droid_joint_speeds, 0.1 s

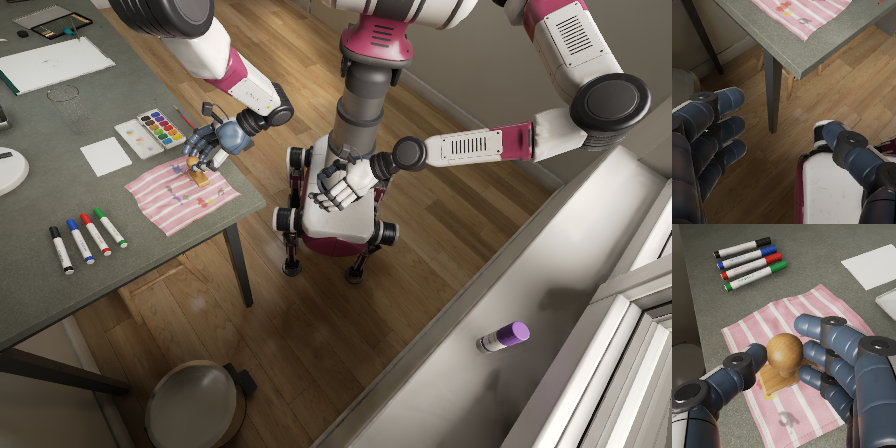R joints 92 16 14 132 -132 -93 -69, 311 -394 131, 35 -75 -56, -91 -42 0, 26, tips 0 -22 145, 23 17 146, 0 22 147, -23 18 146. L joints 79 23 53 114 15 13 -37, 336 -86 125, 0 -76 -64, -100 0 0, 61, tips 0 40 145, 23 -38 147, 0 -38 147, -23 -38 147. Torso joints 301. Camera 838 -104 718, -56 9 -83, -7 99 15

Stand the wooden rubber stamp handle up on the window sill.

[0.52, 0.02, -0.01, 0.22, 0.15, 0.15, -0.22, 0.92, 0.000, 0.000, 0.000, 0.000, 0.000, 0.000, 0.000, 0.000, 0.000, 0.000, 0.000, 0.000, 0.00, 0.00, 0.00, 0.00, 0.00, 0.00, 0.00, 0.52, 0.000, 0.000, 0.000, 0.000, 0.000, 0.000, 0.000, 0.000, 0.000, 0.000, 0.000, 0.000, 0.000]
